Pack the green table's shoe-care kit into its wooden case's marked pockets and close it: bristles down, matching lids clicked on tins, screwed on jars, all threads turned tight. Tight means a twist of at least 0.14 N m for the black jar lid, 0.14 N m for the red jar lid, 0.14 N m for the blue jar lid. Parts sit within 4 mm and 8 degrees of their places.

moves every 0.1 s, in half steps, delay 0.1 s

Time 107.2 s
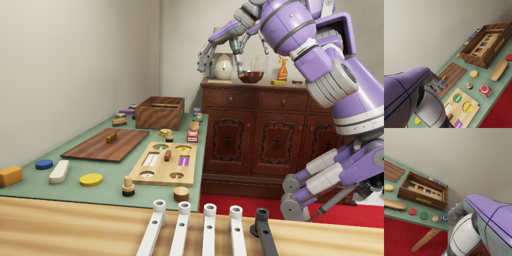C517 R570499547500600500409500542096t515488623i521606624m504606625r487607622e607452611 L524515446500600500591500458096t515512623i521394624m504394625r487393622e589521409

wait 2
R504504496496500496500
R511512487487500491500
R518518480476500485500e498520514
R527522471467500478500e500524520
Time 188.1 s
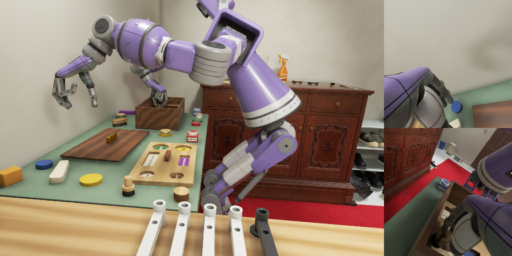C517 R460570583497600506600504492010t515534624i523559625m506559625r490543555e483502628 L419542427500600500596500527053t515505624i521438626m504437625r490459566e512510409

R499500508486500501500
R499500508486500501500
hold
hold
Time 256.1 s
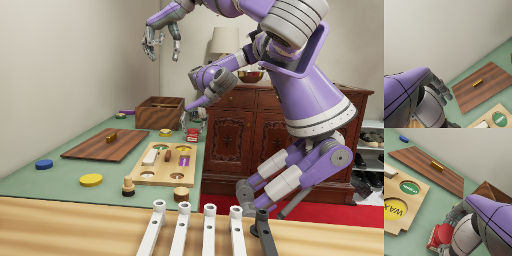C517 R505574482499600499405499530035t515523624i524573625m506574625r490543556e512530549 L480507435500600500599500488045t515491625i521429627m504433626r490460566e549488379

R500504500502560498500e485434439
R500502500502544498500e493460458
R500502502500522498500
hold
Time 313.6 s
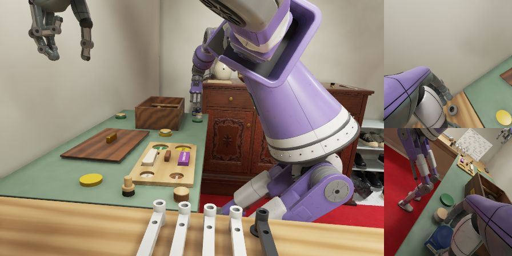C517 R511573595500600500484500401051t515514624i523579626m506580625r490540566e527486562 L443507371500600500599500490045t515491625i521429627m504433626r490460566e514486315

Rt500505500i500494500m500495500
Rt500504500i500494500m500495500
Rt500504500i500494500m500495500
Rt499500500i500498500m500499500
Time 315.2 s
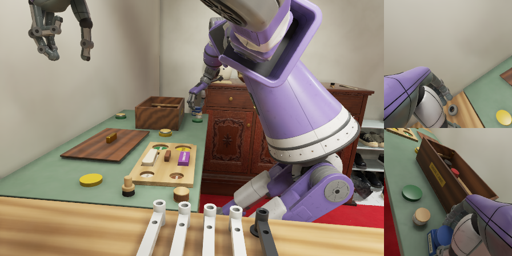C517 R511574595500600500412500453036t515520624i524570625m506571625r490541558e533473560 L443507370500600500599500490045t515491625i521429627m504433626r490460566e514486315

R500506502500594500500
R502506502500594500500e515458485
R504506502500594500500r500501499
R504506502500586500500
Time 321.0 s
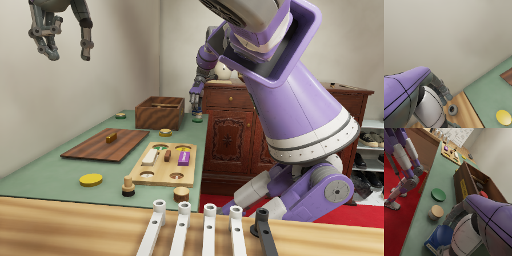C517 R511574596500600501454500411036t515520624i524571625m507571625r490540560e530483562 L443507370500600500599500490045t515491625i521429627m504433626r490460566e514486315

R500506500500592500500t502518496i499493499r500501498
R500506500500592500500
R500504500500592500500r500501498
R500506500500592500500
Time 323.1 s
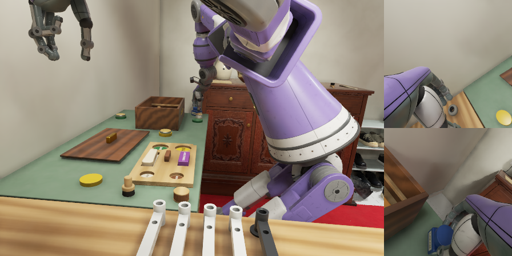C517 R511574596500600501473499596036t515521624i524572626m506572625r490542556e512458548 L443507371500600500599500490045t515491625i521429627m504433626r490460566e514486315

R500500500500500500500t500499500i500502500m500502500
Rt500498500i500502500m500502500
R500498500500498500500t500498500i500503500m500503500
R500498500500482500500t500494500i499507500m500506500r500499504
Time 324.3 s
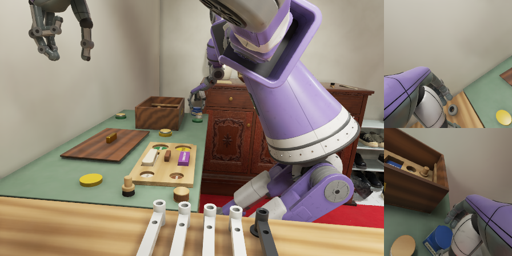C517 R511573596500600501406499533052t514513624i523580626m506580625r490540565e532462556 L443507371500600500599500490045t515491625i521429627m504433626r490460566e514486315

R502502498498402498500
R502500498500402498500
R502500498500400500500
R502500500498402500500e489560515
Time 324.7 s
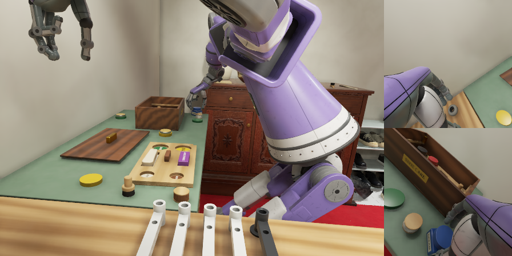C517 R511573596500600501404500471051t514513624i523580626m506580625r490540566e531470559 L443507371500600500599500490045t515491625i521429627m504433626r490460566e514486315

R502502500498400498500
R500502500500408498500
R500500500500426500500
R502500500500452500500
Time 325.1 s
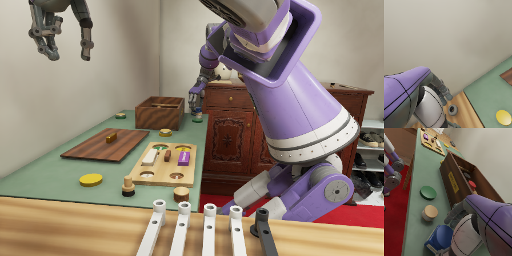C517 R511573596500600500446500416051t514513624i523579626m506580625r490540566e529482562 L443507371500600500599500490045t515491625i521429627m504433626r490460566e514486315

R500500500500476500500
R500500500
hold
hold
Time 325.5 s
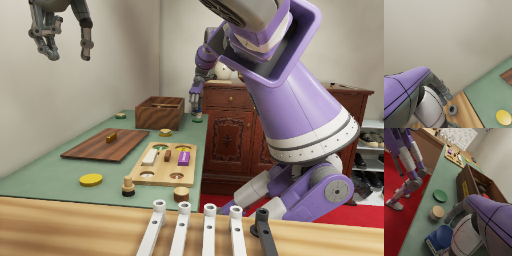C517 R511573596500600500466500406051t514513624i523579626m506580625r490540566e528485562 L443507371500600500599500490045t515491625i521429627m504433626r490460566e514486315

Rt501505500i500495500m500495500
R500500498500498500500
R500500498500500500500t500505500i500494500m500495500
Rt500504500i500494500m500495500
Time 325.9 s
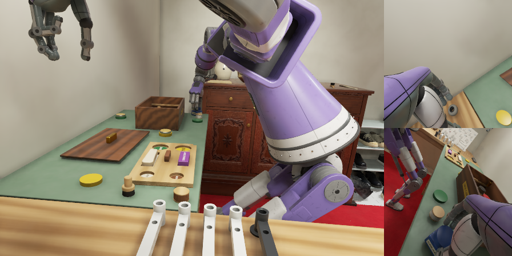C517 R511573595500600500466500406043t515517624i523575626m506576625r490540566e528485562 L443507371500600500599500490045t515491625i521429627m504433626r490460566e514486315

Rt500504500i500494500m500495500
Rt500499500i500499500m500495500
Rt500506499i500497499m500498499
Rt501517497i499492498m500494498r500500498
R500504500t502526494i499488497m500491496r500500497
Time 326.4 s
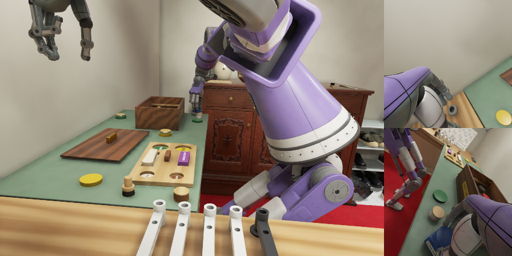C517 R511573595500600500465500406037t515519624i524571625m506572625r490540566e528485562 L443507371500600500599500490045t515491625i521429627m504433626r490460566e514486315

R500506500500504500500t502524494m499490496
R500506500500520500500t502525494i499487497m499488496r500500497
R500506500500542500500t502527492i498486496m499487496r500500497
R500506500500568500500i498485496m500487496
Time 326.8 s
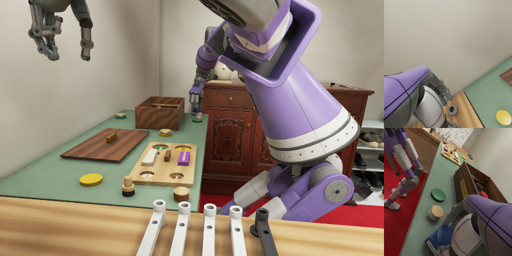C517 R511574595500600500457500410035t515520624i524570625m506571625r490540562e528484562 L443507371500600500599500490045t515491625i521429627m504433626r490460566e514486315

R500506500500588500500t503528492r500501497e512454493
R500504500500598500500
R500504502500602500500
R500506502500602500500r500501497e503450486
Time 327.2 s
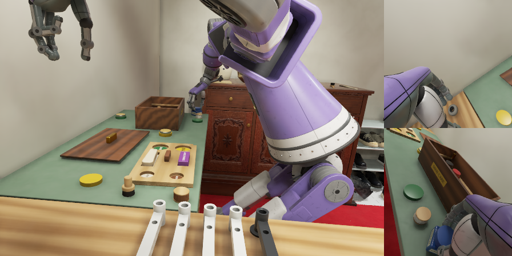C517 R511574595500600500412500452035t514521624i525570625m506571625r490541559e531475561 L443507370500600500599500490045t515491625i521429627m504433626r490460566e514486315

R502506502500600500500
R502506502500602500500
R502508502500598500500e519460487
R504508502500592500500
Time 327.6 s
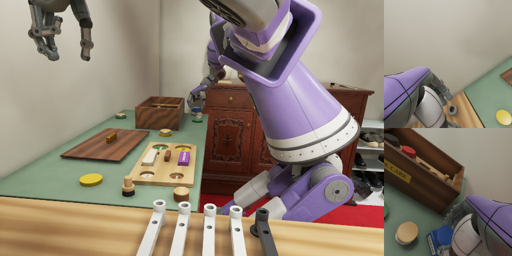C517 R510574596499600500405499530035t514521624i525570625m506571625r490542556e533463557 L443507370500600500599500490045t515491625i521429627m504433626r490460566e514486315

R504508500500584500500
R504508498498580500500e461484485
R504508498498584498500t505527492r500501500e410490476
R504510498500584498500e398498471
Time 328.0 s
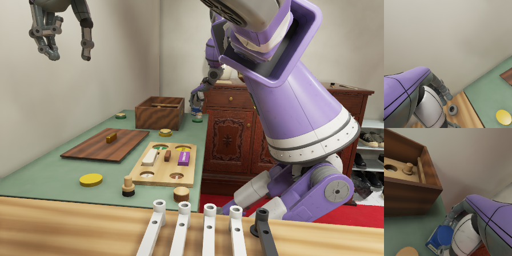C517 R510574596499600500432499573035t514521624i525570625m506571625r490542556e532459555 L443507371500600500599500490045t515491625i521429627m504433626r490460566e514486315

R504510498500572498500e412506472
R504510498500550498500e426510475
R504508498500516498500e461510489
R504506498500490500500e498506502
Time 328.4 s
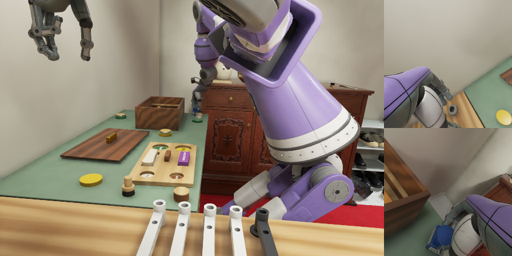C517 R511574596500600501469499595035t514521624i525570625m506571625r490543556e514458549 L443507370500600500599500490045t515491625i521429627m504433626r490460566e514486315

R504506498498488500500
hold
hold
R502502498t502524494i497486497m500489497
R502500498500498500500t501511498i499494499m500495499
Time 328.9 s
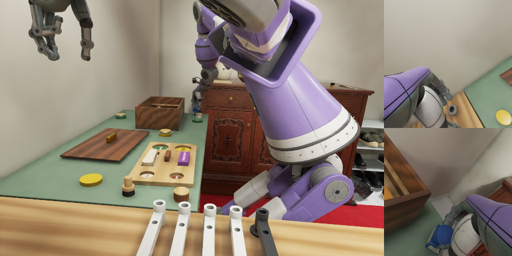C517 R511574596500600500463500593035t517521624i525570625m506571625r490543556e514458549 L443507371500600500599500490045t515491625i521429627m504433626r490460566e514487315

Rt500499500i501500500m500500499
R500500498500500500500i501501500m500501500
R500500500t500499500i500501500m500502500
R500494500t500499500i499502500m500502500
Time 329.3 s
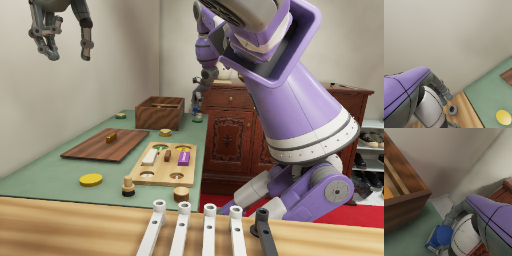C517 R511574596500600500462500593038t517519624i525572626m506572625r490543556e515458549 L443507371500600500599500490045t515491625i521429627m504433626r490460566e514487315

R500474500t500497500i500504500m500503500
R500450500t499493500i499509500m500507500r500498504
R500434500500490500500t499494500i499507500r500499505
R500432500500476498500t499497500r500499505
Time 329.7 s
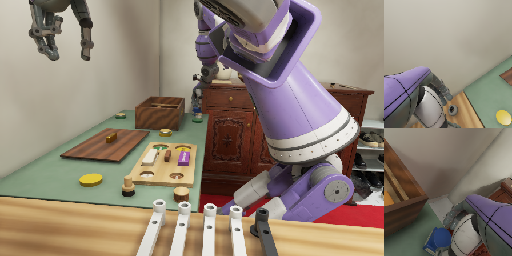C517 R511569596500600500463499593046t516516624i525577626m506576625r490543557e516454547 L443507371500600500599500490045t515491625i521429627m504433626r490460566e514487315

R500454502500454500500r500499505
R500480502498436500500r500499505
R500494502498430500500r500499504e610508527
R500496502500432500500
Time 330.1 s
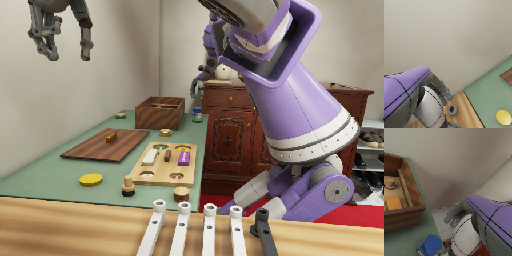C517 R511559596500600500437500577053t515512624i524581626m506581625r490541564e533446546 L443507370500600500599500490045t515491625i521429627m504433626r490460566e514487315

R500496500502434500500e511516515
R500494498500428500500
R502494498500424498500
R502496500498422498500
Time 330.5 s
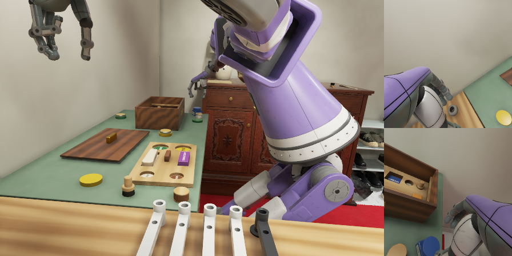C517 R511558596500600501405499531053t515513624i524581626m506581625r490540566e538450550 L443507371500600500599500490045t515491625i521429627m504433626r490460566e514486315

R500494500498422500500
R500494498498424500500
R500494500500426500500
R500494500500424500500
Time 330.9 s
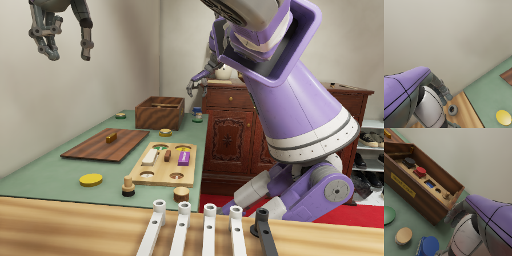C517 R511557596500600500401500483053t515513624i524581626m506581625r490540566e536456554 L443507371500600500599500490045t515491625i521429627m504433626r490460566e514486315

R500494500500434500500
R500494500500446498500
R500496500500468500500
R500500500500486500500
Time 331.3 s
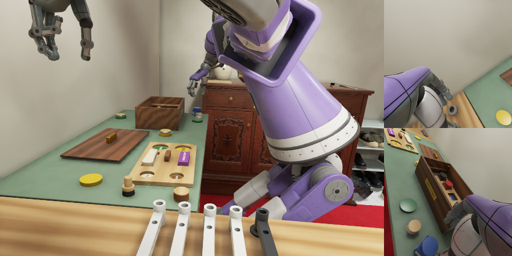C517 R511555596500600500421500439053t515513624i524581626m506581625r490540566e535463557 L443507371500600500599500490045t515491625i521429627m504433626r490460566e514486315

hold
hold
R498504500
R498526500
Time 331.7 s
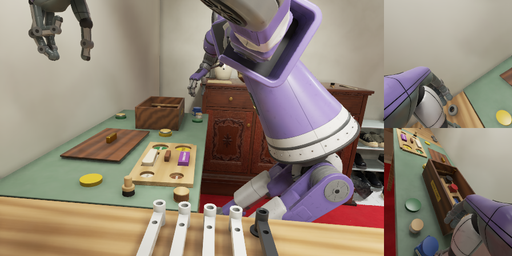C517 R511555596500600500425500434053t515513624i524581626m506581625r490540566e535464558 L443507371500600500599500490045t515491625i521429627m504433626r490460566e514486315

R500552500
R500564498e497544516
R498564498
R500556500
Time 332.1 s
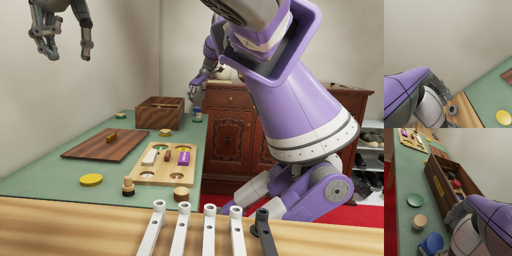C517 R511566596500600500425500434053t515513624i524581626m506581625r490540566e535472560 L443507371500600500599500490045t515491625i521429627m504433626r490460566e514486315

R500548500
R500530500
hold
hold
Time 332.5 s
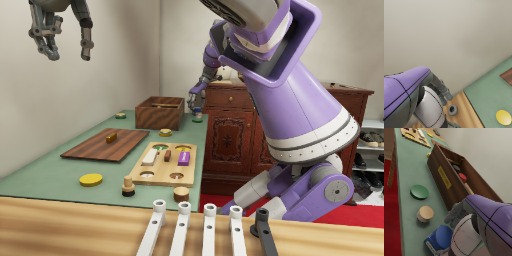C517 R511574596500600500425500434053t515513624i524581626m506581625r490540566e536477562 L443507371500600500599500490045t515491625i521429627m504433626r490460566e514486315

hold
Rt500505500i500495500m500495500
hold
Rt500505500i500495500m500495500
Rt500504500i500495500m500495500
